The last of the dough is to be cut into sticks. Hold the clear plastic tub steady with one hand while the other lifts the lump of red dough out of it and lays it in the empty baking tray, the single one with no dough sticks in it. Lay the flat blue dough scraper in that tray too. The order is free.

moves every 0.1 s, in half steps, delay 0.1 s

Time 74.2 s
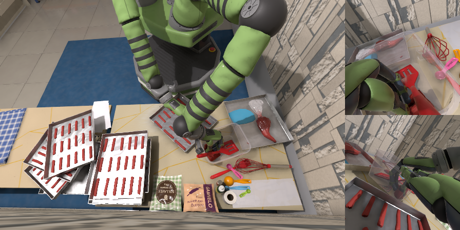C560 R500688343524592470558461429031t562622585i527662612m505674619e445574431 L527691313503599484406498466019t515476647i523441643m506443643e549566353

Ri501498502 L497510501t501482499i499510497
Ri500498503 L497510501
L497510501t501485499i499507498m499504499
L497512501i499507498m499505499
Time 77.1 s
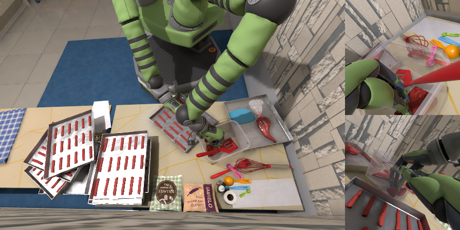C560 R500688343524592470558461429032t562622585i527663611m504674620e445574431 L527688319499600500401499517003t516467646i523448643m507449643e552558356

Rm500503493 L506494506500544500500t500490499i499506498m500504499e518478515
Rm500501498 L506494506497544501500t500493499i499504498m500503499
Ri500499502m500497504 L507496504497544501500t499497499i500502499m500502499
Rm500497505 L509498505500542500500t499497500
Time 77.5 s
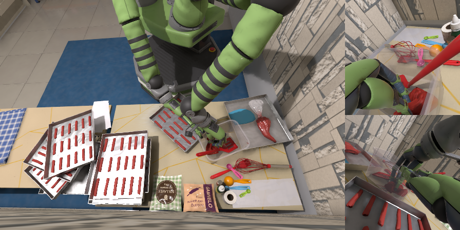C560 R500688343524592470558462428033t562622585i527663611m504676614e445574431 L529687320499600500410499545003t516467646i523448644m506449644e555554358

Rm500498504 L509498505500542500500
Ri500499501 L509498505500544500500
L509498503497544501500e523482518
L510498501497544501500e527484520
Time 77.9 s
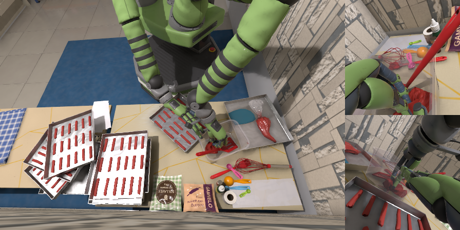C560 R500688343524592471558462428032t562622585i527663612m504674618e445574431 L530687321500600501427499568005t515468646i524447644m506449644e557550361

L509500503499544502500i499503499e527486520
L509500503500544500500e523484518
L511500504500542500500e525486519
L511496504498542499500i499503499
